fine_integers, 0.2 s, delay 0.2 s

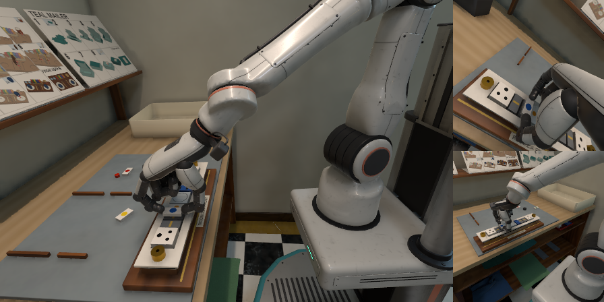R 503 95 69, 3 0 -100, 100 -8 3, 21, tips 24 38 155, 24 97 157, 9 64 92, -15 60 81, -31 59 74. Base. Camera 371 519 429, 1 -90 -45, -100 2 -6
50308,9493,6925,22856,21188,338,2067,2420,3824,15451,2371,9677,15676,876,6364,9185,-1462,6040,8129,-3106,5910,7367,0,0,0

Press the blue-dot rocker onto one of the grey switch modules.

50267,9538,5993,22865,21187,333,583,2420,4110,15368,2371,9277,15476,877,6298,9224,-1445,6035,8138,-3021,5862,7421,1,2,0
